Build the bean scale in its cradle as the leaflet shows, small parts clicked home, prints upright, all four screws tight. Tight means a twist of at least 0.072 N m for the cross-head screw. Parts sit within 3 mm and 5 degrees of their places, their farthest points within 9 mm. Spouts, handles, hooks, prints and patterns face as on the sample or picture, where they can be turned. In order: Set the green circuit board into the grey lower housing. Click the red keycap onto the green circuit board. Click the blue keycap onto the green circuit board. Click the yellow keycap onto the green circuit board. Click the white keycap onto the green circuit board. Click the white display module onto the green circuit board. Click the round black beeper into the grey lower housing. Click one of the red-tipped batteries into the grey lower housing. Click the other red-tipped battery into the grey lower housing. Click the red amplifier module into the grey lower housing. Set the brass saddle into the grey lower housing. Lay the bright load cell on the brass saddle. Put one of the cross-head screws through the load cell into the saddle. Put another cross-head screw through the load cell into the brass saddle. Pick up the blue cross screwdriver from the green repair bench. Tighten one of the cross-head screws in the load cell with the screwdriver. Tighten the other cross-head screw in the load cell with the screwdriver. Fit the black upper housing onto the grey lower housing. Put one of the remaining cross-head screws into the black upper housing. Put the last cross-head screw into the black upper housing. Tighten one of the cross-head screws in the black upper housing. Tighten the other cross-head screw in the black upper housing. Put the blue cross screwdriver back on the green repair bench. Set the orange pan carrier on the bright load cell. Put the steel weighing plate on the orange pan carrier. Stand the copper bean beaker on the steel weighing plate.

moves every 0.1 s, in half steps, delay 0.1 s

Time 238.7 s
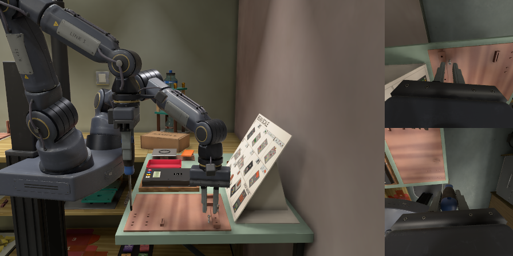C510 R459551443500600500503500400033e391453450 L512597459501600500401501515018e462509512

L498514501
L497508503
hold
hold
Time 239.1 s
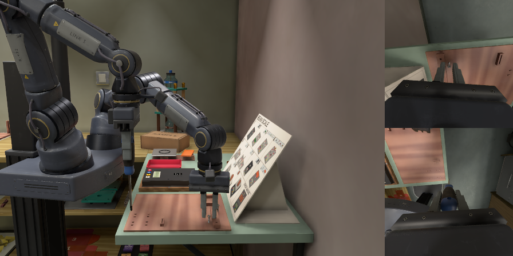C510 R459551443500600500503500400033e391453450 L512600459500600500401500515018e462511511

L499498503500500500482
hold
hold
hold
hold
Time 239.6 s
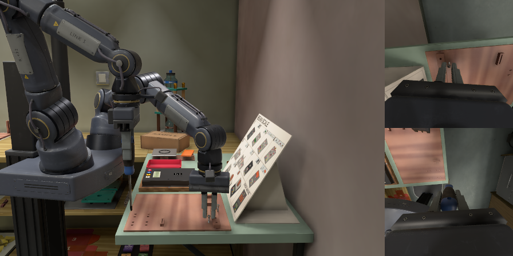C510 R459551443500600500503500400033e391453450 L512601459500600500401500515013e462511511

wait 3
L498482501
L499464503
L498440505500498500500e488468503
L493430514500496500500
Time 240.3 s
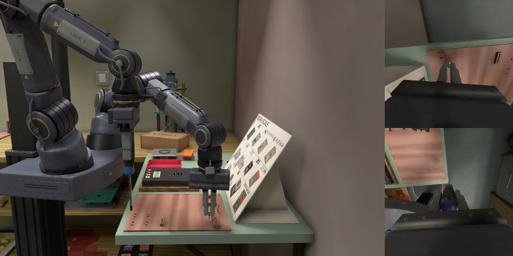C510 R459551443500600500503500400033e391453450 L512597459500600500401500515008e462509512

L481436546500486500500
L468456582500474500500
L457472608500466500500
L455480618500464500500
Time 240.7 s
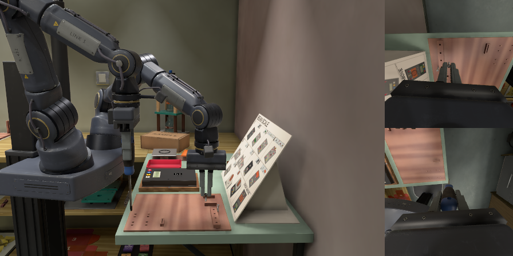C510 R459552443500600500503500400033e391453450 L510586465501600500400501508008e456493516

L454486625501462502500e459418546
L453490623501462502500
L452492625503462501500
L450494626503462501500
